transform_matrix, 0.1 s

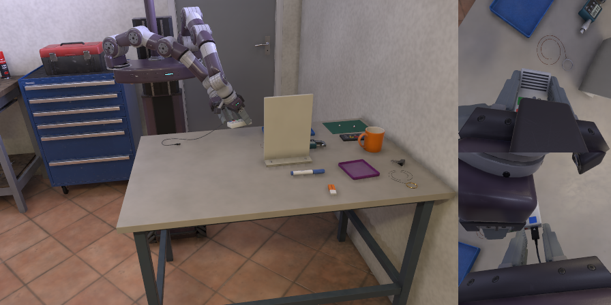R 477 331 929, 75 25 -61, 31 -95 0, 29. L 499 409 930, -6 51 -86, 94 32 13, 49. Base. Camera 1977 160 1522, -89 10 -45, 13 99 -4
right matrix: 0.579 0.314 0.753 0.477 0.194 -0.949 0.247 0.331 0.792 0.003 -0.610 0.929; gripper: 0.029
left matrix: -0.335 0.941 -0.056 0.499 0.801 0.316 0.508 0.409 0.496 0.125 -0.859 0.930; gripper: 0.049
base: 0.000 0.000 0.000

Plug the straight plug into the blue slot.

right matrix: 0.582 0.315 0.749 0.461 0.195 -0.949 0.247 0.323 0.789 0.002 -0.614 0.935
left matrix: -0.335 0.941 -0.056 0.498 0.802 0.316 0.508 0.409 0.495 0.126 -0.860 0.930; gripper: 0.039
